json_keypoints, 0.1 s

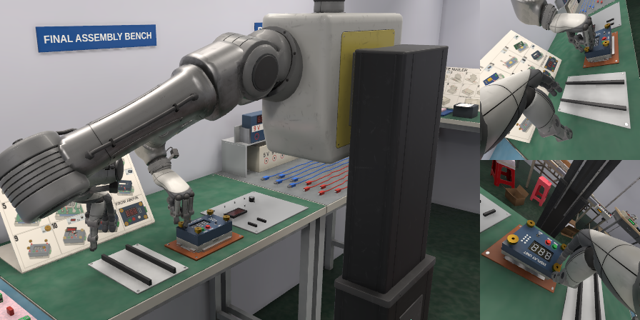R 455 70 874, 0 1 -100, -100 2 0, 9, tips 16 32 134, 17 67 136, 7 48 73, -11 45 63. L 462 314 914, 0 0 -100, -64 77 0, 84, tips 11 -1 133, 26 -101 135, 7 -101 135, -11 -43 71. Base. Camera -498 898 1418, 64 -72 -28, -75 -66 0
{"right": {"points": [454.6, 68.9, 994.1, 469.3, 70.1, 874.1, 439.9, 70.8, 874.1], "thumb": [15.5, 32.1, 134.3], "index": [16.6, 67.5, 136.0], "middle": [6.7, 48.1, 73.1], "ring": [-10.8, 44.8, 63.1]}, "left": {"points": [461.8, 314.3, 1033.9, 428.7, 354.1, 913.9, 495.1, 274.5, 914.0], "thumb": [10.5, -1.1, 133.4], "index": [26.1, -100.9, 135.2], "middle": [7.3, -100.9, 135.3], "ring": [-10.7, -43.3, 71.4]}, "base": [0.0, 0.0, 0.000]}

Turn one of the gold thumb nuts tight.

{"right": {"points": [454.7, 70.1, 995.2, 468.9, 77.9, 875.1, 439.9, 61.8, 875.3], "thumb": [14.6, 30.0, 134.4], "index": [16.6, 71.5, 135.0], "middle": [6.6, 48.0, 72.8], "ring": [-10.7, 44.7, 63.1]}, "left": {"points": [461.5, 314.0, 1034.1, 428.4, 353.9, 914.0, 495.0, 274.1, 914.1], "thumb": [10.7, -1.2, 133.5], "index": [26.0, -100.6, 135.2], "middle": [7.3, -101.1, 135.3], "ring": [-10.7, -43.3, 71.5]}}
